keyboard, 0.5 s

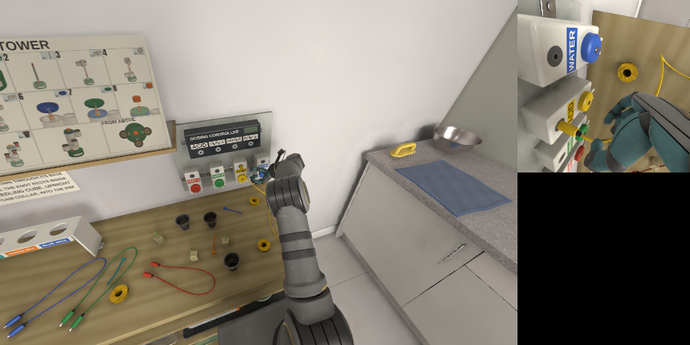R -42 551 647, -97 0 25, 0 100 1, 15, tips 14 20 90, 14 59 91, 5 36 62. Base. Head -20 40. Camera 744, 0 64 77, 100 0 0

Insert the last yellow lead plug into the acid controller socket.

> d31 r6 s48 i7 q19 l5 x1
